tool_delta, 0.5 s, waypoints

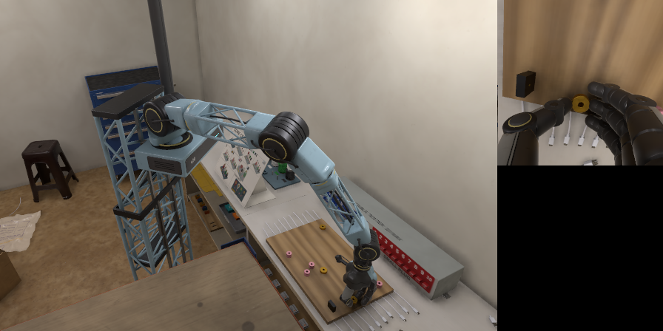R 362 1114 834, -1 100 1, 80 0 60, 25, tips 0 -24 175, 30 20 177, 0 24 178, -30 20 177. Base. Camera 1156, -1 53 85, 100 2 0

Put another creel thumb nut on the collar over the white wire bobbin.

R500500482500500500485t500505498i500499500m500494499r500499500 B500500500
